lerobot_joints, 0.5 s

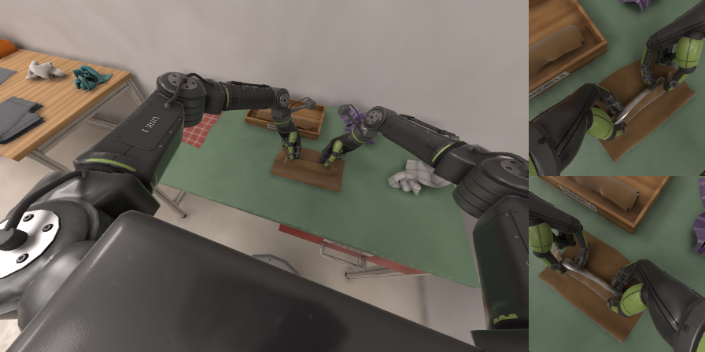R joints 79 18 -101 52 112 -64 27, 539 -54 887, -65 29 -70, 76 24 -60, 24, tips 15 27 124, 24 66 125, 6 66 126, -10 40 66, -21 39 60. L joints 84 19 -111 57 120 -59 28, 530 63 887, -65 -30 -70, -76 22 61, 24, tips 15 -27 125, 23 -66 126, 6 -66 125, -10 -40 66, -21 -39 60. Torso joints 475. Base. Head 20 58. Camera 91 24 1428, 49 18 -85, 34 -94 0
{"right_j1.pos": 79.2, "right_j2.pos": 17.6, "right_j3.pos": -100.5, "right_j4.pos": 52.2, "right_j5.pos": 112.4, "right_j6.pos": -63.9, "right_j7.pos": 27.1, "right_grip.pos": 25, "right_thumb_x.pos": 15.2, "right_thumb_y.pos": 26.9, "right_thumb_z.pos": 124.5, "right_index_x.pos": 23.7, "right_index_y.pos": 66.3, "right_index_z.pos": 124.9, "right_middle_x.pos": 6.1, "right_middle_y.pos": 66.1, "right_middle_z.pos": 125.7, "right_ring_x.pos": -10.1, "right_ring_y.pos": 39.7, "right_ring_z.pos": 66.4, "right_little_x.pos": -20.9, "right_little_y.pos": 38.8, "right_little_z.pos": 59.7, "left_j1.pos": 83.9, "left_j2.pos": 19.5, "left_j3.pos": -110.7, "left_j4.pos": 57.1, "left_j5.pos": 120.4, "left_j6.pos": -58.7, "left_j7.pos": 27.7, "left_grip.pos": 25, "left_thumb_x.pos": 15.4, "left_thumb_y.pos": -27.2, "left_thumb_z.pos": 124.6, "left_index_x.pos": 23.4, "left_index_y.pos": -66.0, "left_index_z.pos": 125.6, "left_middle_x.pos": 6.2, "left_middle_y.pos": -66.5, "left_middle_z.pos": 125.3, "left_ring_x.pos": -10.0, "left_ring_y.pos": -40.4, "left_ring_z.pos": 66.2, "left_little_x.pos": -21.0, "left_little_y.pos": -39.2, "left_little_z.pos": 59.7, "t1.pos": 474.6, "forward.pos": 0.0, "left.pos": 0.0, "turn_left.pos": 0.0, "pan.pos": 20.1, "tilt.pos": 58.0}

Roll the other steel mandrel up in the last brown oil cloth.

{"right_j1.pos": 79.2, "right_j2.pos": 18.1, "right_j3.pos": -100.6, "right_j4.pos": 53.3, "right_j5.pos": 112.1, "right_j6.pos": -63.6, "right_j7.pos": 27.7, "right_grip.pos": 26, "right_thumb_x.pos": 15.0, "right_thumb_y.pos": 26.5, "right_thumb_z.pos": 123.9, "right_index_x.pos": 23.7, "right_index_y.pos": 66.4, "right_index_z.pos": 124.9, "right_middle_x.pos": 6.0, "right_middle_y.pos": 66.0, "right_middle_z.pos": 125.7, "right_ring_x.pos": -10.2, "right_ring_y.pos": 39.7, "right_ring_z.pos": 66.6, "right_little_x.pos": -20.7, "right_little_y.pos": 38.8, "right_little_z.pos": 59.5, "left_j1.pos": 83.9, "left_j2.pos": 19.7, "left_j3.pos": -110.8, "left_j4.pos": 57.6, "left_j5.pos": 120.2, "left_j6.pos": -58.6, "left_j7.pos": 28.0, "left_grip.pos": 25, "left_thumb_x.pos": 15.5, "left_thumb_y.pos": -27.0, "left_thumb_z.pos": 124.7, "left_index_x.pos": 23.4, "left_index_y.pos": -65.9, "left_index_z.pos": 126.0, "left_middle_x.pos": 6.0, "left_middle_y.pos": -65.8, "left_middle_z.pos": 125.4, "left_ring_x.pos": -10.1, "left_ring_y.pos": -40.4, "left_ring_z.pos": 66.2, "left_little_x.pos": -20.6, "left_little_y.pos": -39.3, "left_little_z.pos": 59.8, "t1.pos": 474.6, "forward.pos": 0.0, "left.pos": 0.0, "turn_left.pos": 0.0, "pan.pos": 20.0, "tilt.pos": 58.0}
